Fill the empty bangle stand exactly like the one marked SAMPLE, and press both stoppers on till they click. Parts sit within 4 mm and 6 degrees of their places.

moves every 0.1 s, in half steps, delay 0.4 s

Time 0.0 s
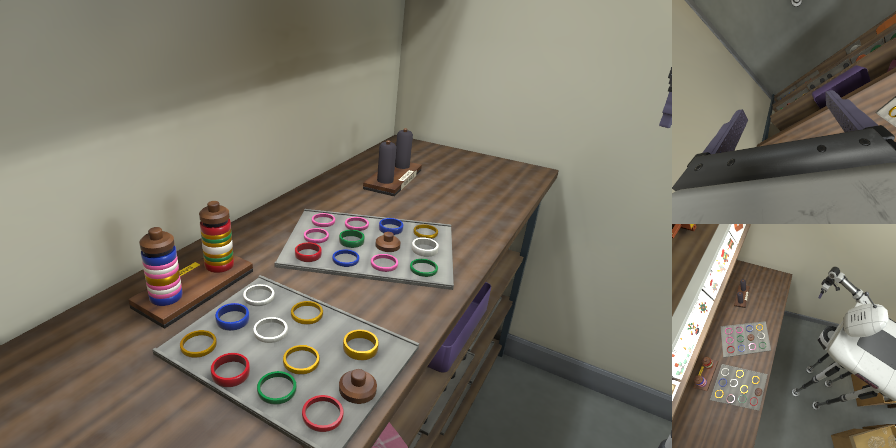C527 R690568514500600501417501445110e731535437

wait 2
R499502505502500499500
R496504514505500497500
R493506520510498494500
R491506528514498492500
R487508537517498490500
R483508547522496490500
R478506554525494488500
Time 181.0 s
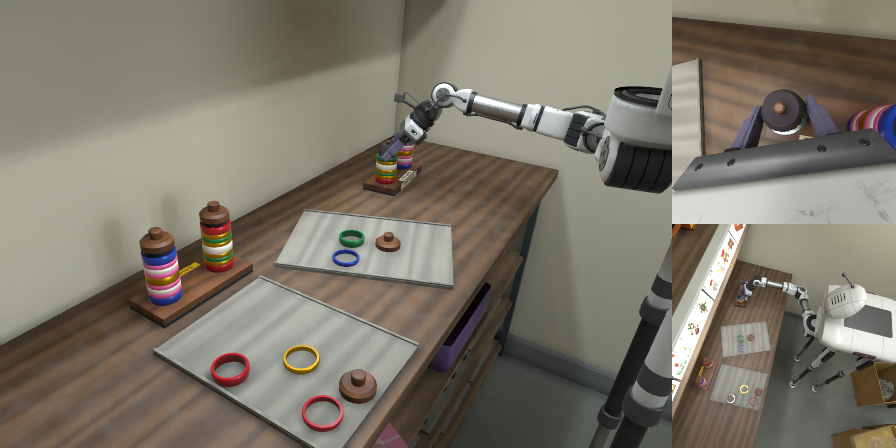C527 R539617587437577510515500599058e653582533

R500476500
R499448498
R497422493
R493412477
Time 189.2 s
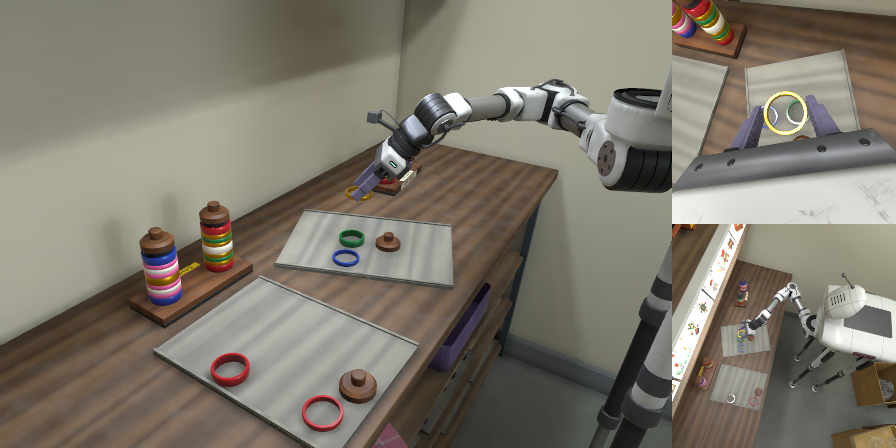C527 R515605503436576509513500599059e634566538

R529484604500502500500
R532488606
R532490606
R530492606
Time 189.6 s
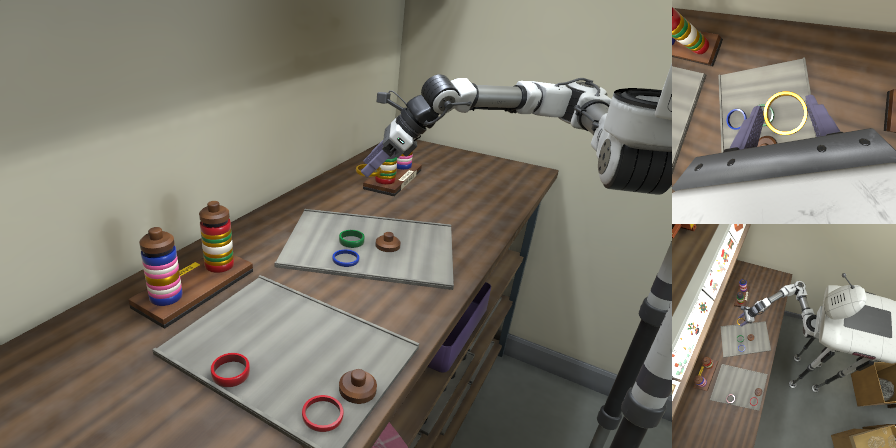C527 R521601523436576509514500599059e645566536

R530498606
R531502608500502500500
R531504608
R529504604
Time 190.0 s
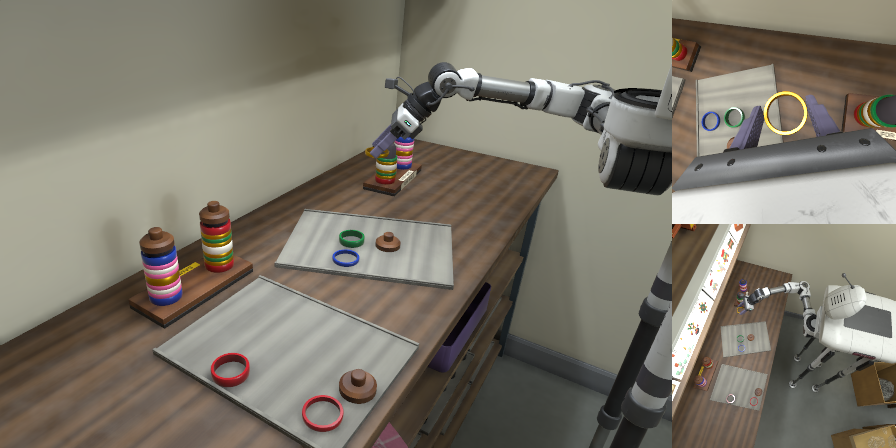C527 R528598549436577509514500599059e655567534

R528504603
R525504587
R518504564
R511502539
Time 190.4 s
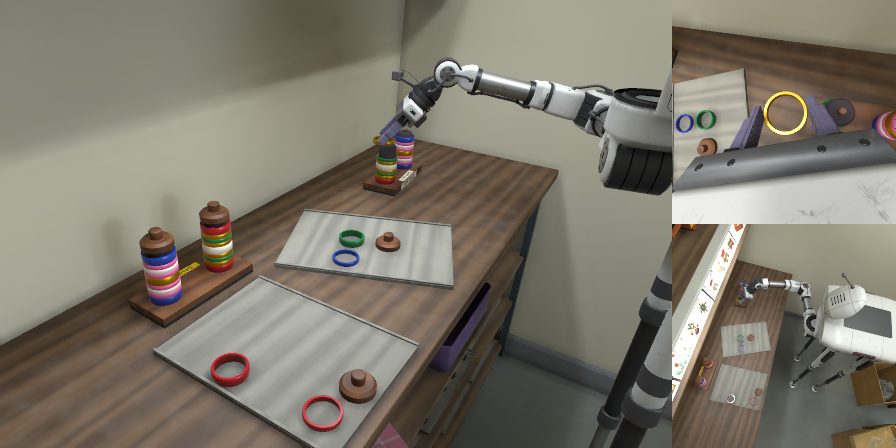C527 R535599572436576509515500599059e655570534

hold
R501500502
hold
hold
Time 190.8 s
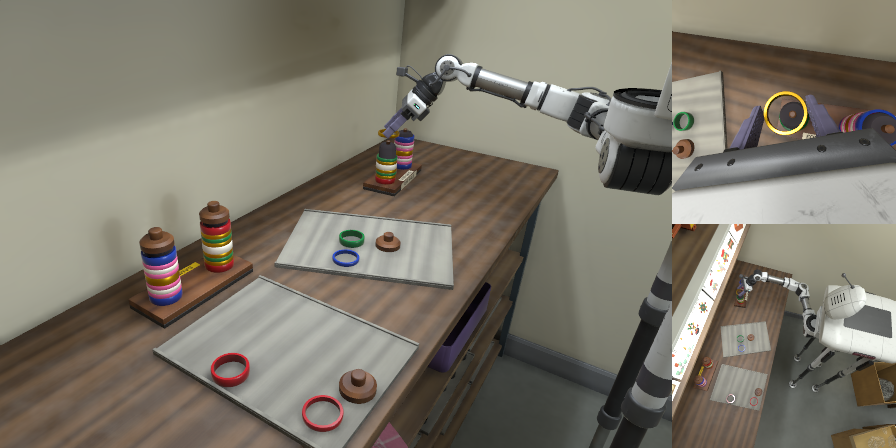C527 R539599587436576509515500599059e653571535

R500514500
R500530500
R497542499
R497546499
R500546500
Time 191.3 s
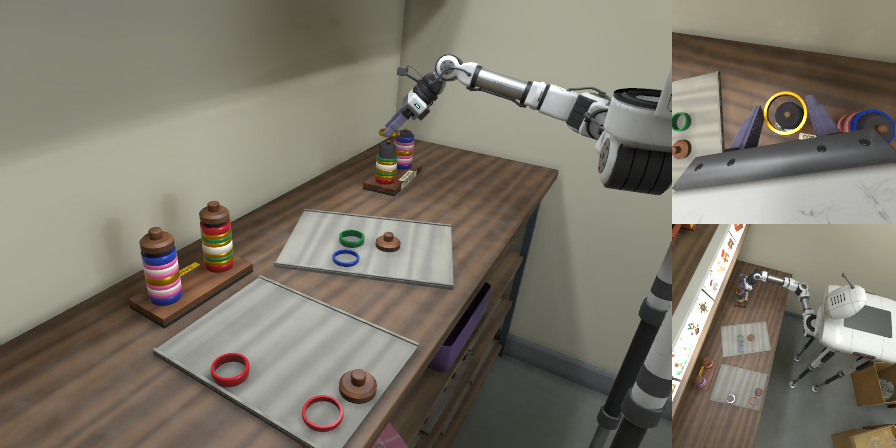C527 R539599587436576510515500599059e653571535

R502540499
R500532500
R500522500
R500512500
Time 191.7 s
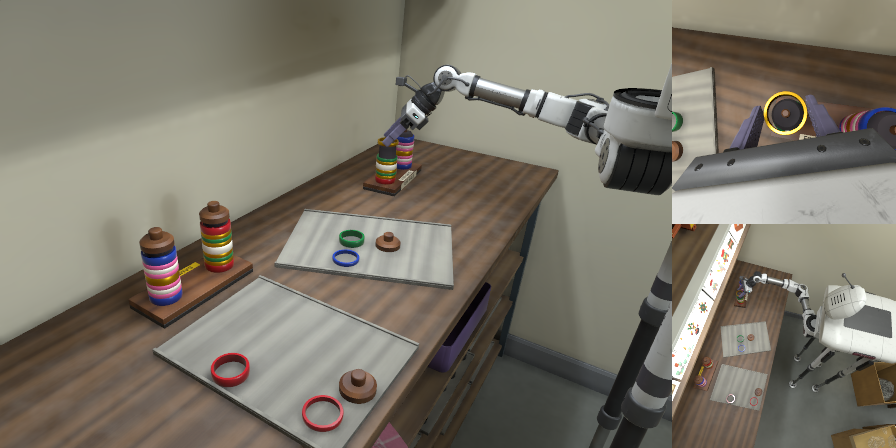C527 R539609587436577510515500599059e653577534

hold
hold
hold
R500500500500500500510
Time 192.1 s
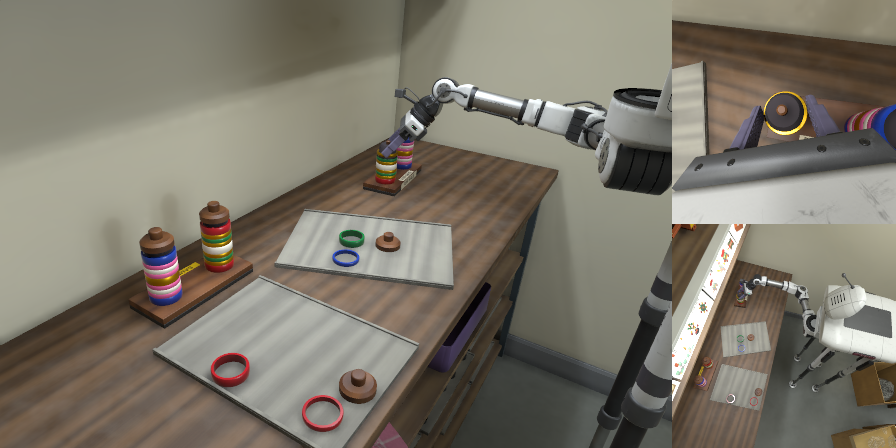C527 R539615587436577510515500599059e653579534

hold
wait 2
R500486500
R501462502
R497438493
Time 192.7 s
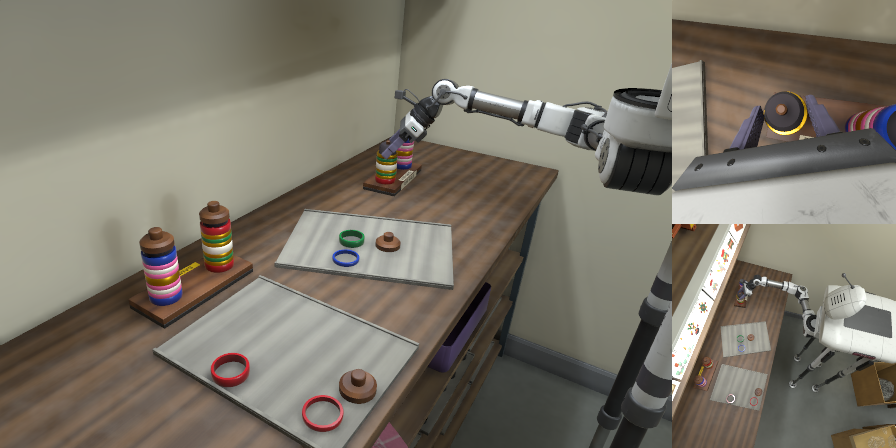C527 R539615587436577510515500599069e653579534

R490422474
R478436448
R467468420
R460498406
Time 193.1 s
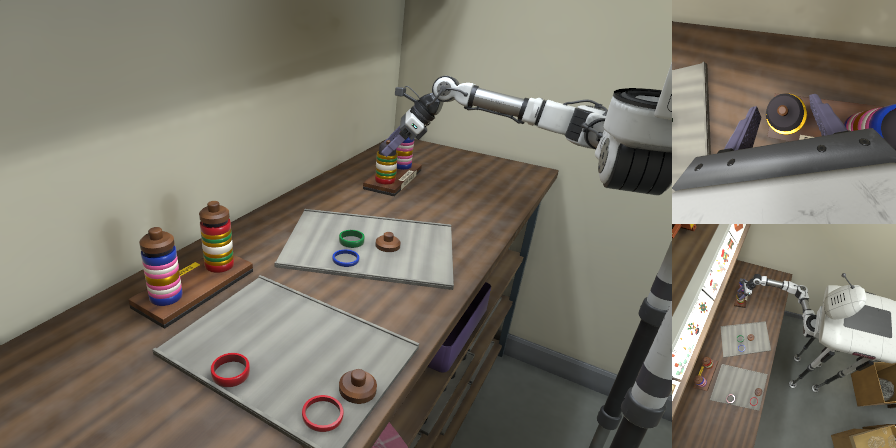C527 R539611587436576510515500599069e653578534

R458510401
R458514401
R460516400500498500500
R458516401
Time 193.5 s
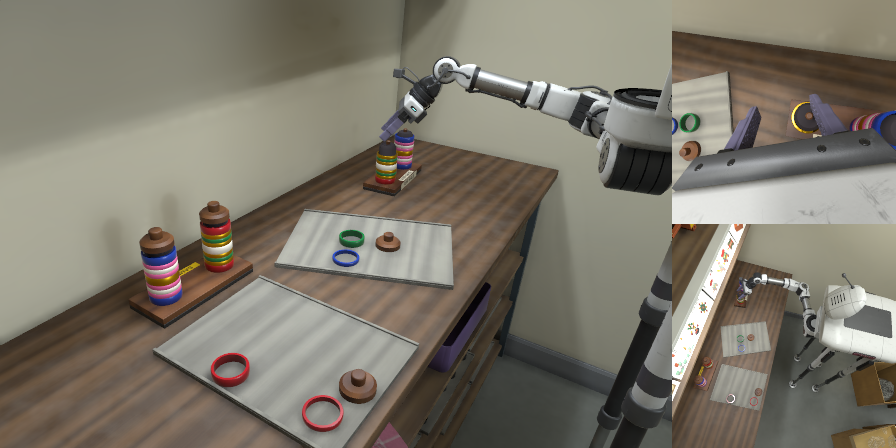C527 R533599574436577510515500599069e654570534

R458516401
R458514401
R460514400
R460514400e450506508
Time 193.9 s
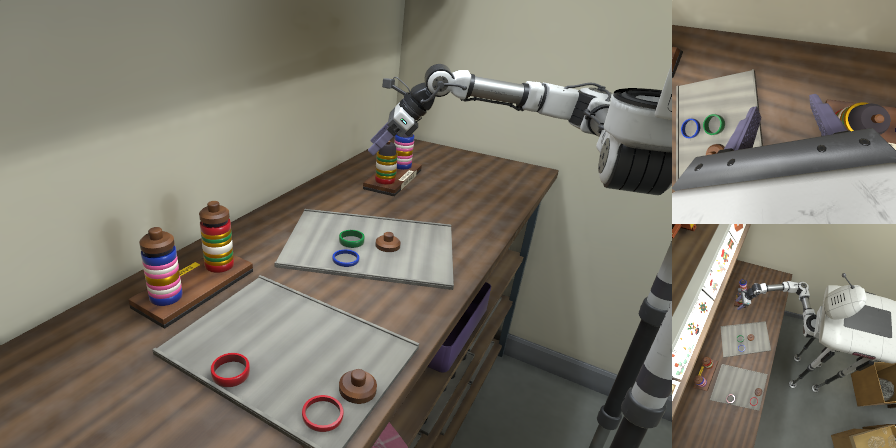C527 R525602552436576510515500599069e651568535

R458514401500498500500
R458516401
R458516401
R460516400
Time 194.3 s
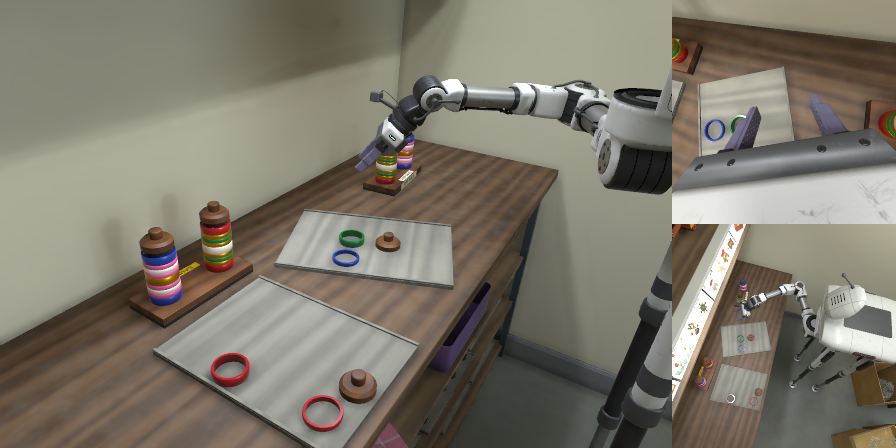C527 R516605531436576510515500599069e641567537

R460514400
R458516402
R458516402500498500500
R460516400
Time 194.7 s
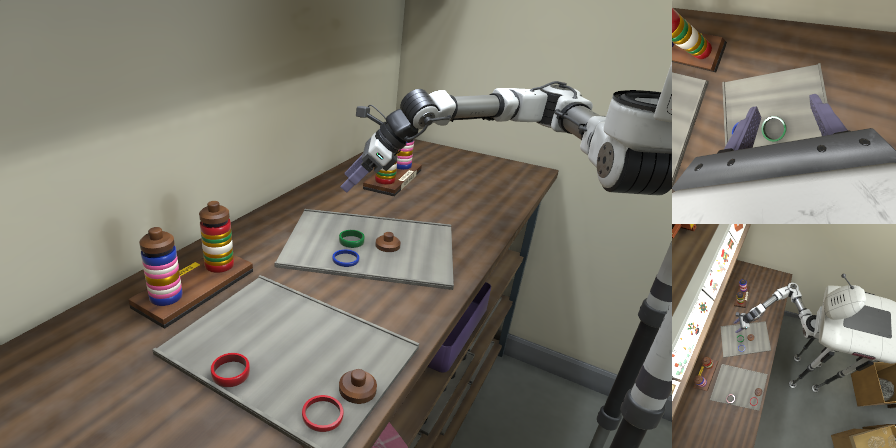C527 R507609509436576509514500599069e626568538

R460514400
R458514401
R458516402
R460516402500498500500
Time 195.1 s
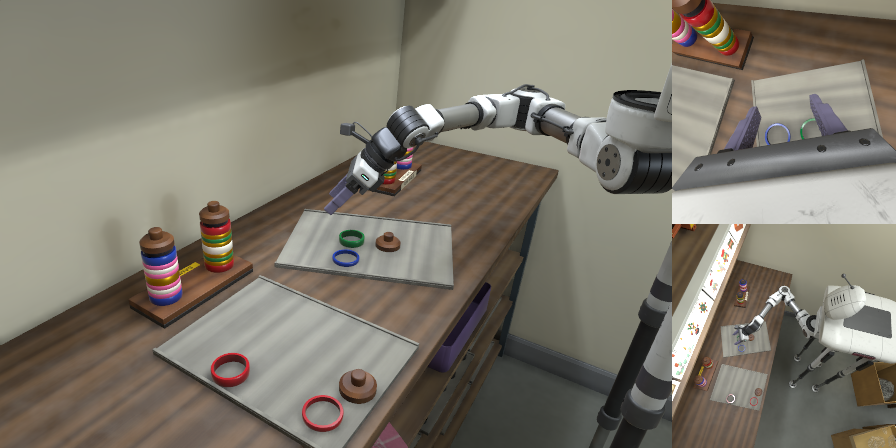C527 R498612488436576509513500599069e606570534

R460514400e409502447
R458514401e411502440
R458516401e416504436
R458516402
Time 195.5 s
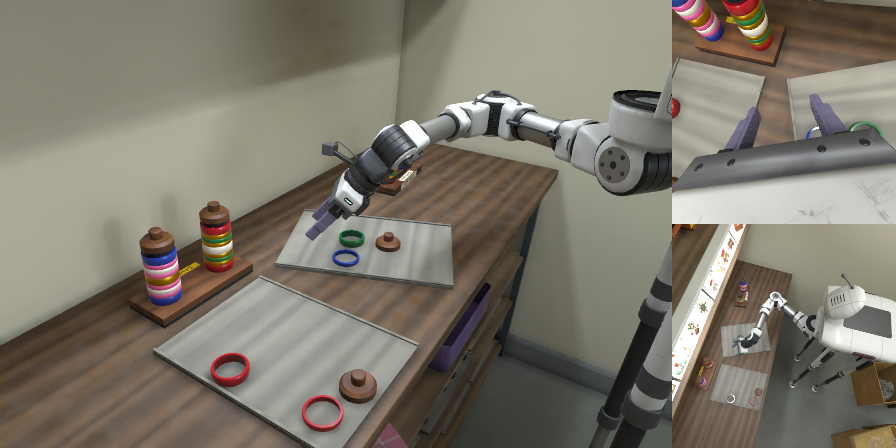C527 R489615466436577508513500599069e586572526

R460516402
R460514400500498500500
R460514400
R458514402
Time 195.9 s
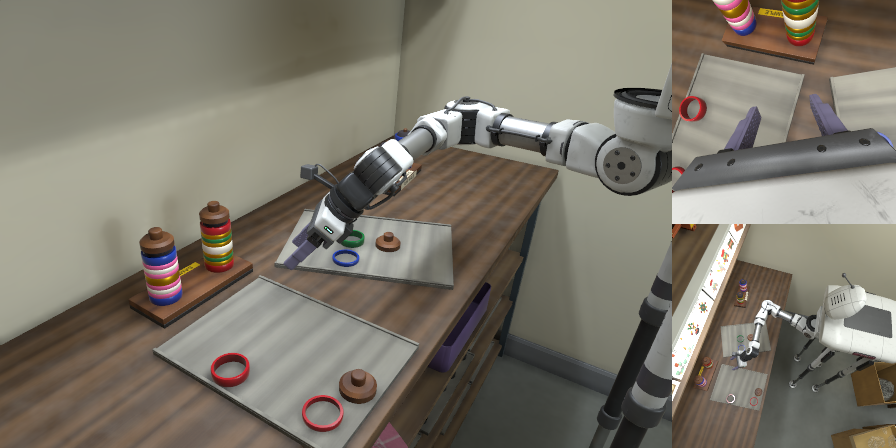C527 R480619445436577508512500599069e567573512

R458516402
R458516402
R461514404
R467510418501498502500
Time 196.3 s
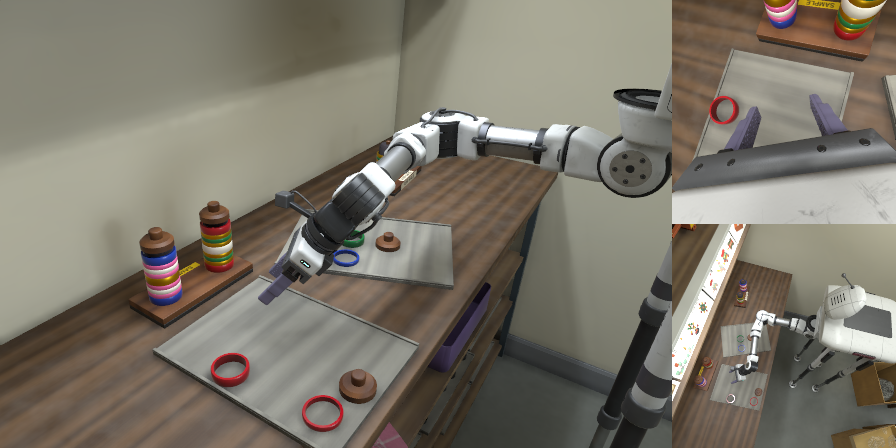C527 R471622423436577508512500599069e553575494

R475508441
R485504467
R493502488
R497500499
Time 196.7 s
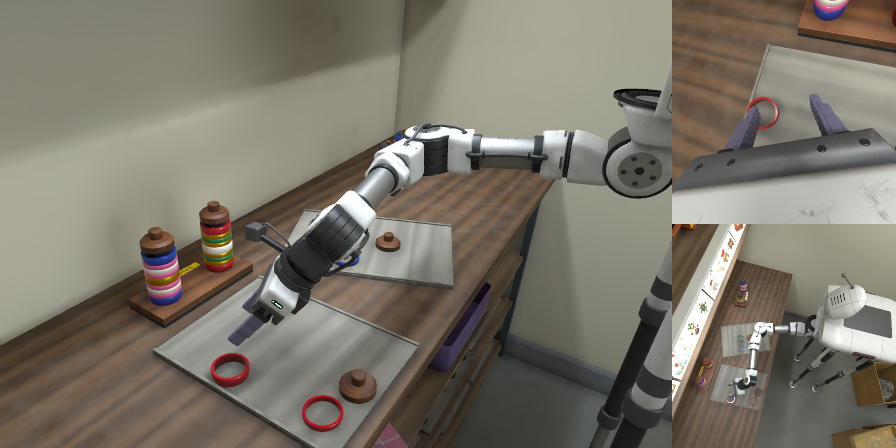C527 R463625405437577508512500599069e546577479

hold
hold
R500516500
R500532500
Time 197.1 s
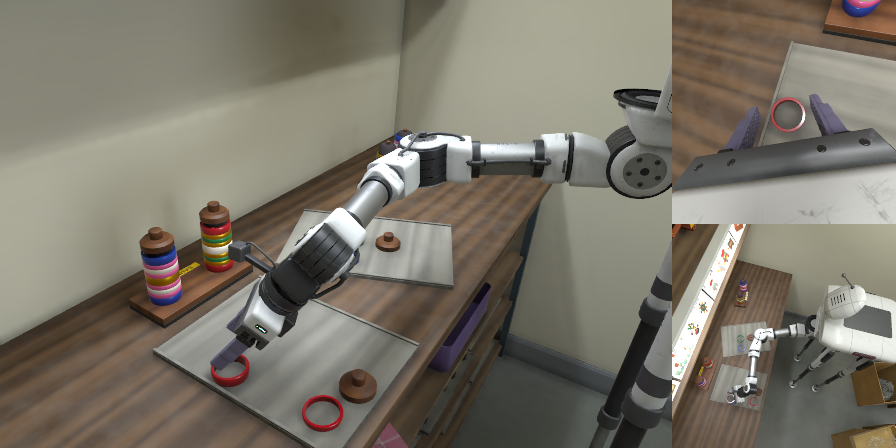C527 R460626396436577507511500599069e543577470

R499542498
R499542498
R500534500
R500524500
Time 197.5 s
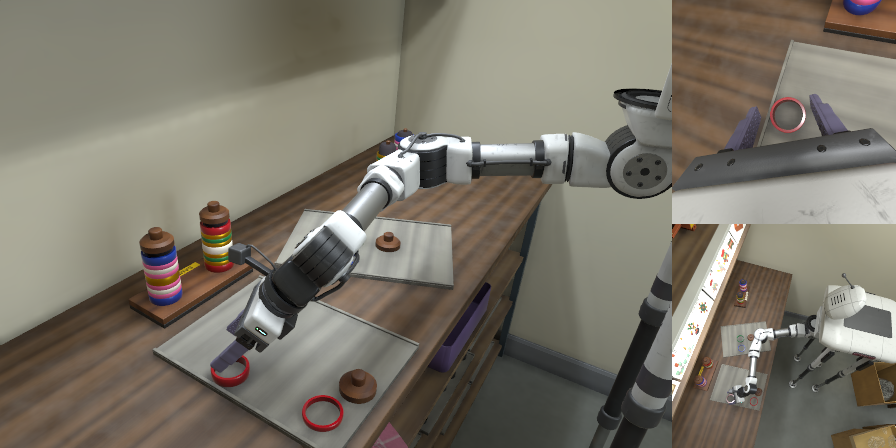C527 R460630396436577507511500599069e543579470

R500512500
hold
hold
R500500500500500500486
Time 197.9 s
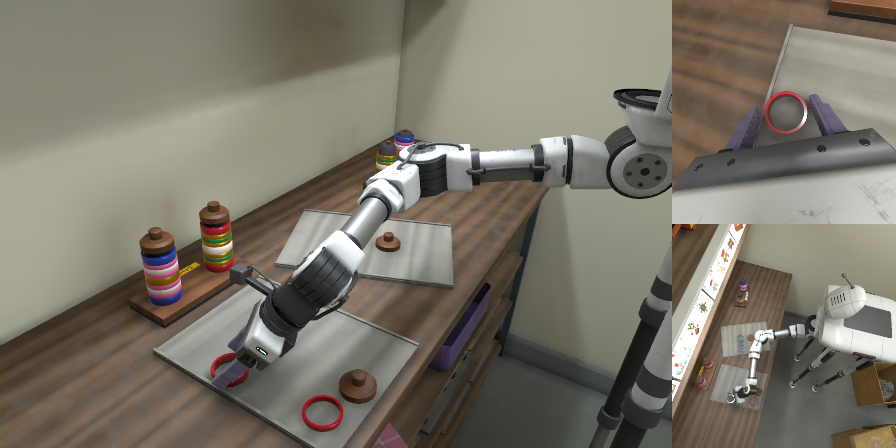C527 R459637396436576507511500599069e544583469

hold
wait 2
R500500500
hold
R500486500500500500495
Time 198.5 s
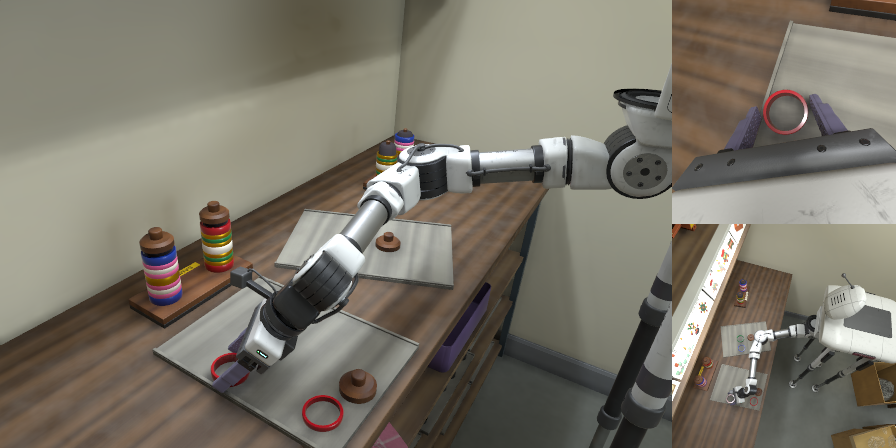C527 R459637396436576507511500599062e544583469

R499460503
R506440521
R519436550e514462559
R532444578
R540462594499502498500
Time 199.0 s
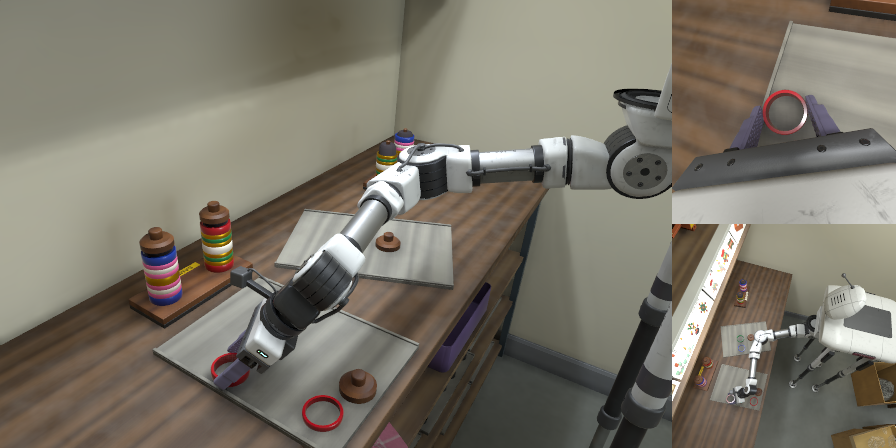C527 R459635396436576507511500599059e544581469

R543476601
R542480604
R544480603
R544480603
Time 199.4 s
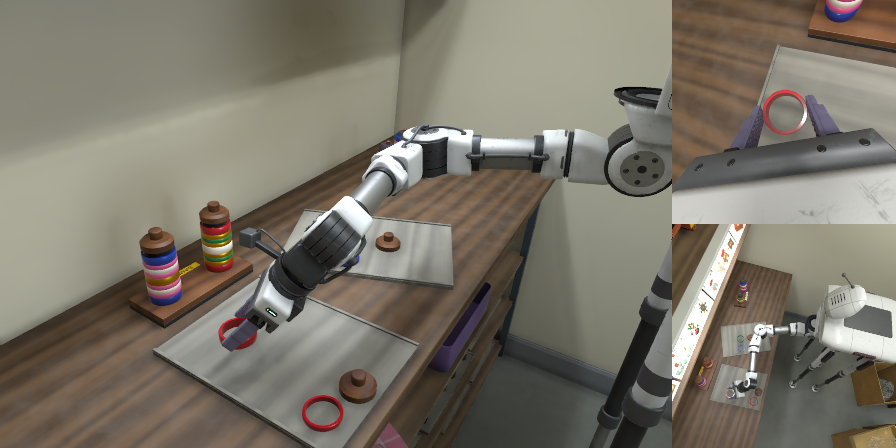C527 R463623406435576507511500599059e546576480

R544480603
R543480606500502500500
R544480603e582488576
R544482603e587482570
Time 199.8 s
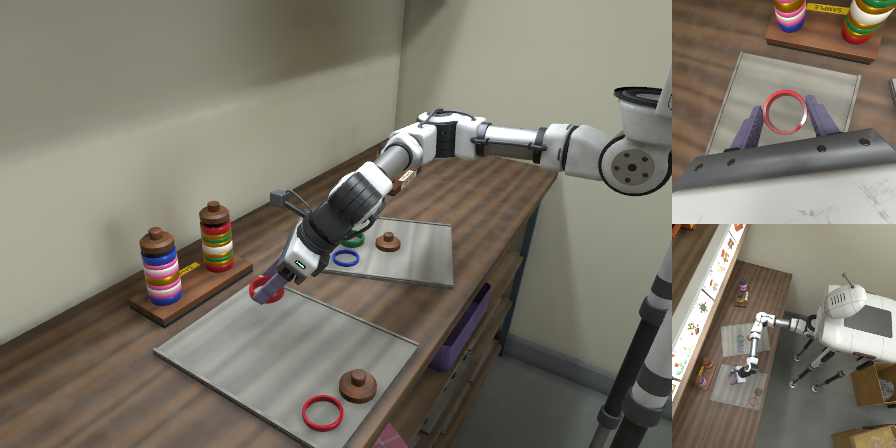C527 R474618430436576507512500599059e561573505

R543480601e590488562
R542480604e591492553
R543480601e596492549
R544482603e600492543
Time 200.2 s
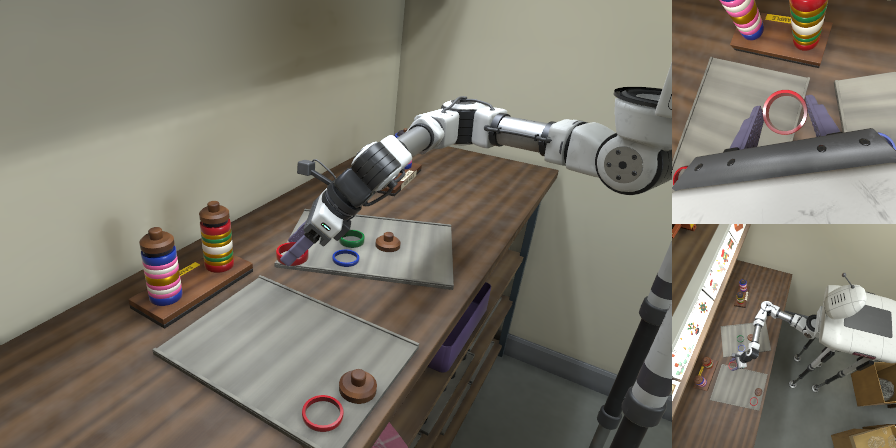C527 R483614452436576508512500599059e578571521

R542478604500502500500
R541480602
R543480601
R543480601
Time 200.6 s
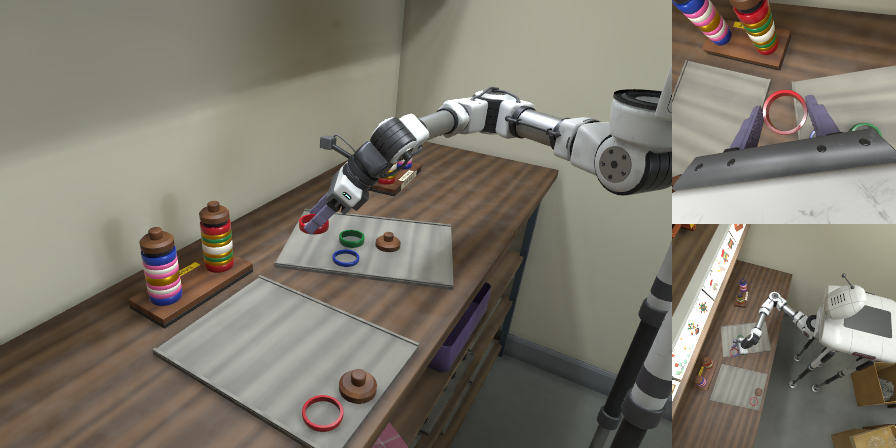C527 R491610472436576508512500599059e594570530

R543480601
R542480604500502500500
R542480604
R544482603
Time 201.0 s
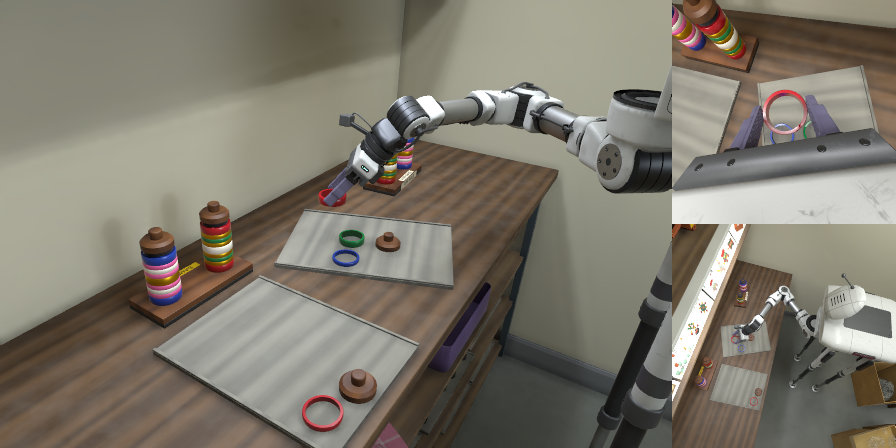C527 R500606494436576509513500599059e615568536

R544484603
R542486604
R542490604500502500500
R544492603
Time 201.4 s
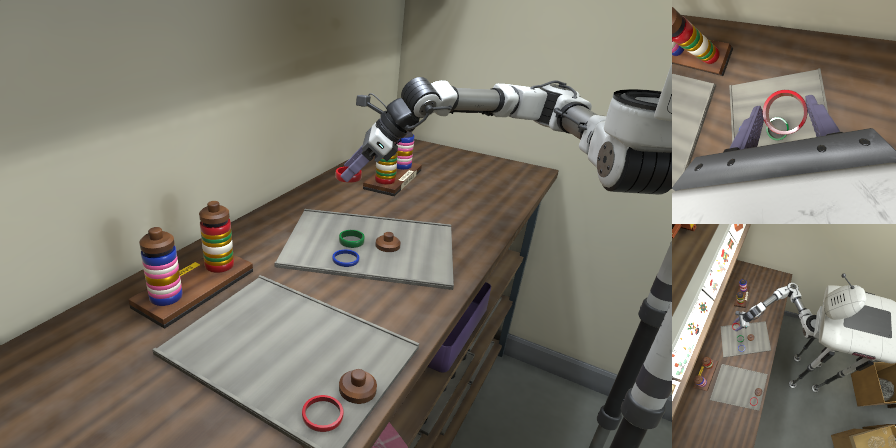C527 R510601516436576509514500599059e633568538

R544496603
R544500603
R544502603
R544504603500502500500
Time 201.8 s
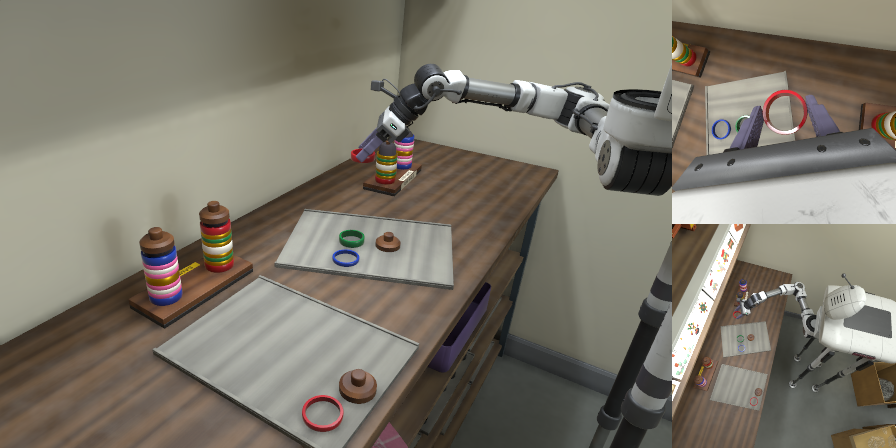C527 R520598541436576510514500599059e648569536

R544504603
R541504602
R535504587
R525504561
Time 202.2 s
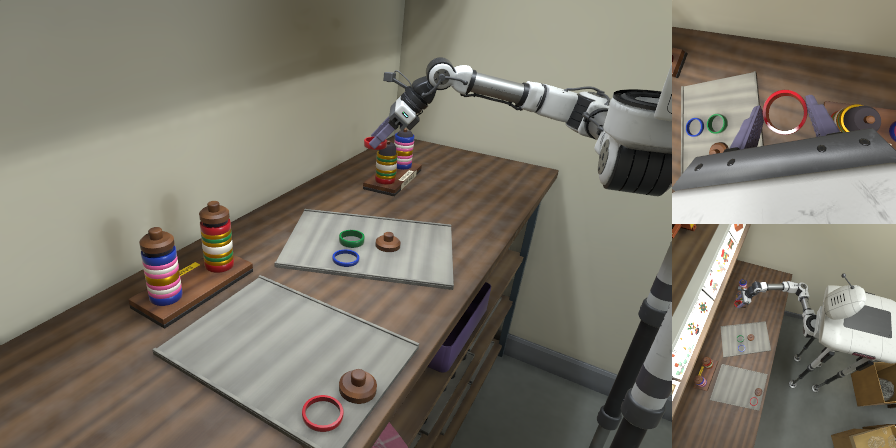C527 R530598564436576510515500599059e653572535

R516502537
hold
hold
hold
